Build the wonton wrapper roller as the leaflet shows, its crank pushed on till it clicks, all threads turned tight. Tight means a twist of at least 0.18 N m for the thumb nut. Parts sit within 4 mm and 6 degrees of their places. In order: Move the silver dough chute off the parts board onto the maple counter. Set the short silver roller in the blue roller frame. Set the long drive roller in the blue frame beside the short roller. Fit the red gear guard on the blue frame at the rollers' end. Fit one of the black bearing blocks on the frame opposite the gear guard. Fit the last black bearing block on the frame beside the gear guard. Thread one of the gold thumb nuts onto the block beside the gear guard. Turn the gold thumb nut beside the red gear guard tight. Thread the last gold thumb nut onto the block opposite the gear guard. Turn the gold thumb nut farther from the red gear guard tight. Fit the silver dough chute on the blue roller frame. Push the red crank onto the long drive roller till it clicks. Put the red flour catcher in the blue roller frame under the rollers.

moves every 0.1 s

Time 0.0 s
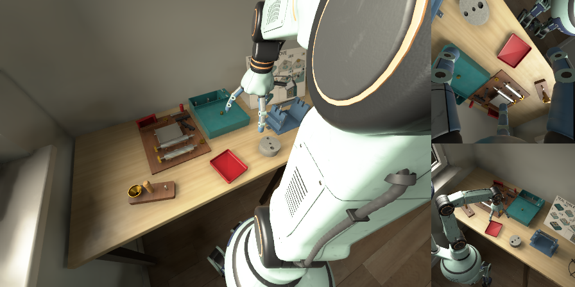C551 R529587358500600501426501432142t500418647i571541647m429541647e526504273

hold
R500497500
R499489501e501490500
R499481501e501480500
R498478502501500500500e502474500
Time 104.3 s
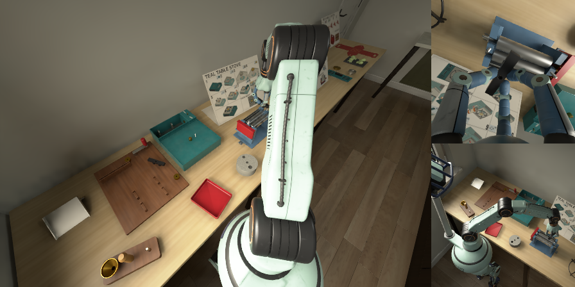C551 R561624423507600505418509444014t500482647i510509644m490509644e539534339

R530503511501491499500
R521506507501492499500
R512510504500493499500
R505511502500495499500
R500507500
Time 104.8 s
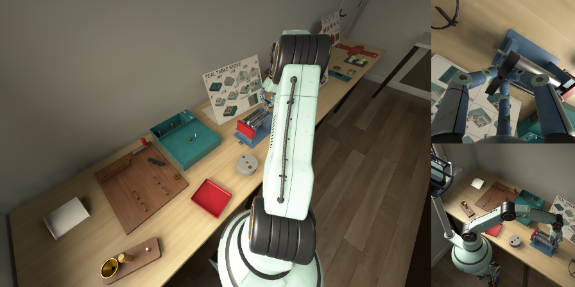C551 R570629426508600506425510434014t500482647i510509644m490509644e544539342

R499502500
hold
hold
R499503499501500499500
R499505498501500498500
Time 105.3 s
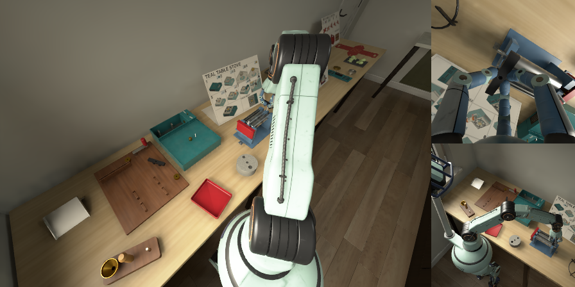C551 R569630426509599507425511434014t500482647i510509644m490509644e544539342

R499507499
R500507500
R501506500
R500504500
R500503500
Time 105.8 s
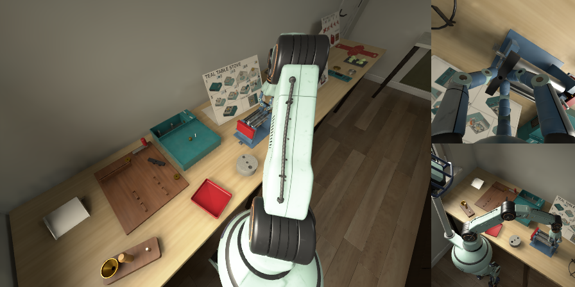C551 R569633426510599507426512434014t500482647i510509644m490509644e544539343

R500503500
R500504500
R500504500
hold
hold
hold
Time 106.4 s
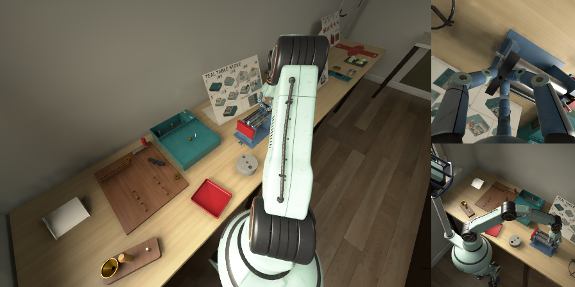C551 R569634426510599507426512434014t500482647i510509644m490509644e544540343

R500503500
R500505500500499500500
R500507500
R500508500
R500507500500500499500
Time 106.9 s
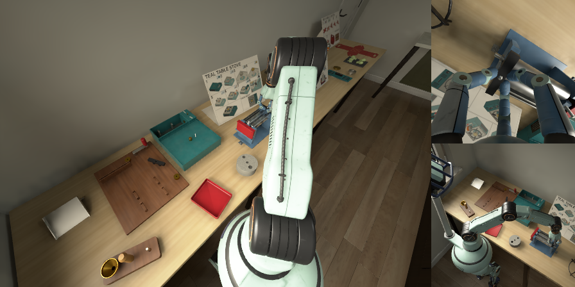C551 R569638426510599507426512434014t500482647i510509644m490509644e544541344

R500505500
R500504500
R500503500
R500502500
hold
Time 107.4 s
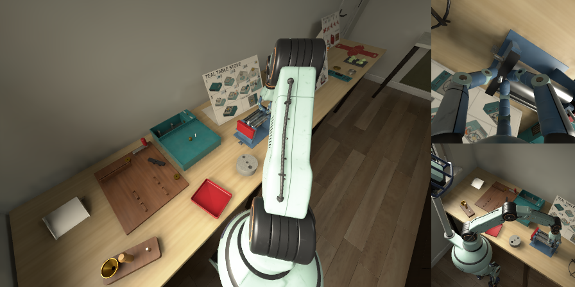C551 R569639426510599507426512434014t500482646i510509644m490509644e544542344

hold
Rm503495498
Rt500506497i499496498m500497499
Rt500500499i505500501m494500502
Rt500496500i510502502m490502503
Rt500496500i510502502m490502503
Rt500497500i509502502m492502502
Rt500497500i505502501m495502501
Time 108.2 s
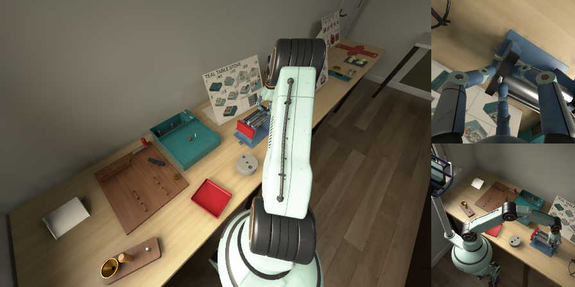C551 R569639426510599507426512434030t500477646i521511646m480511646e544542344

R500499500
R500499500t500498500m496503500
R500498500i501501500
R500496500t500499500m499501500
R500492500m501500500
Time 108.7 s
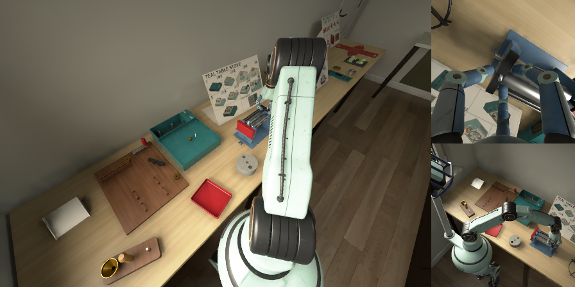C551 R569638426510599507426512434037t500474646i523513647m476514647e544541344

R500488500
R500482499
R500477499t500494500i505503500m495503500
R500473500500505500500t500482500i515509500m484509500
R497472499500511500500t500471500i525515500m475514500
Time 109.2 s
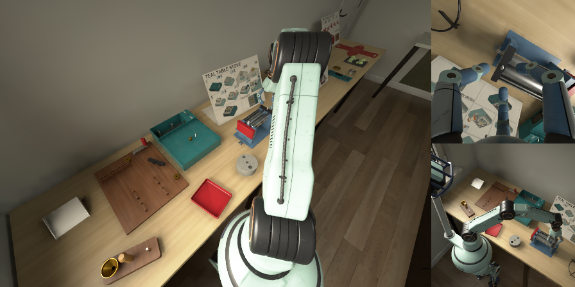C551 R569626425511599507423512438058t500462647i532518647m468519647e543537341

R484477492500518499500t500465500i531518500m469517500
R468485484500523499500
R456496478499525499500
R450504474499525499500m495503499
R447509473499525499500
